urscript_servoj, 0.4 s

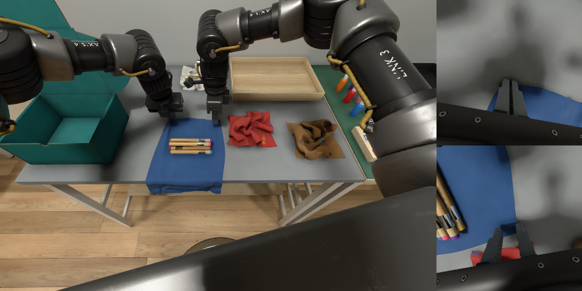R joints 104 11 -116 85 -68 16 90, 568 -118 32, 0 0 -100, 96 -27 -1, 25. L joints 100 2 -116 76 -61 4 -26, 624 36 15, 23 -5 -97, -22 -98 0, 2. Torso joints 629. Base. Head -14 55. Camera 119 -17 514, 56 -14 -82, -24 -97 0
servoj([1.8143, 0.1926, -2.0277, 1.4872, -1.1790, 0.2775, 1.5652]) # right
rq_move(197) # right
servoj([1.7525, 0.0271, -2.0270, 1.3244, -1.0617, 0.0685, -0.4552]) # left
rq_move(249) # left
set_torso([0.629])
set_base([0.000, 0.000, 0.0000])
set_head([-0.2435, 0.9610])

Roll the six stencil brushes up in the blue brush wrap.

servoj([1.7846, 0.1845, -2.0375, 1.4833, -1.1692, 0.2434, 1.5699]) # right
servoj([1.7490, 0.0262, -2.0287, 1.3211, -1.0596, 0.0691, -0.4574]) # left
rq_move(244) # left
